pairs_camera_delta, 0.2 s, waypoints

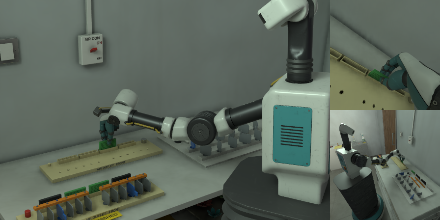R -217 117 1843, -6 92 38, -55 -35 76, 2, tips 15 39 124, 24 56 125, 7 56 125, -10 43 56, -22 42 51. Base. Camera 822, 2 -94 -35

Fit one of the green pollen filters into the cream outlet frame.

position x=+3 y=+18 z=+5 rotation rx=-0.5 ry=+0.0 rz=-0.1 grip=-2 thumb thumb_x=+5 thumb_y=+33 thumb_z=-17 index index_x=-4 index_y=-17 index_z=-7 middle middle_x=-2 middle_y=-16 middle_z=-9 ring ring_x=+0 ring_y=+0 ring_z=+0 little little_x=+0 little_y=+0 little_z=+0 | base forward=+0 left=+0 turn_left=+0.0
